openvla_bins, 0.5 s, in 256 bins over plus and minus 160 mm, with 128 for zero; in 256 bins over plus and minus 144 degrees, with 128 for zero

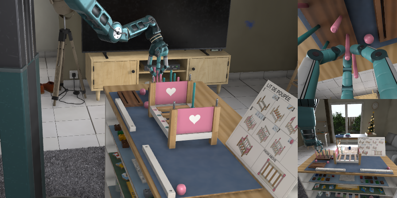R 42 -127 2153, -4 93 37, -82 -24 53, 12, tips 0 -14 153, 13 7 153, -12 7 153. Base. Camera 795, 4 -93 -36

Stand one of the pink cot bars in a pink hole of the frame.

128 128 128 128 128 128 0 128 133 125 120 124 123 136 123 123 128 128 128
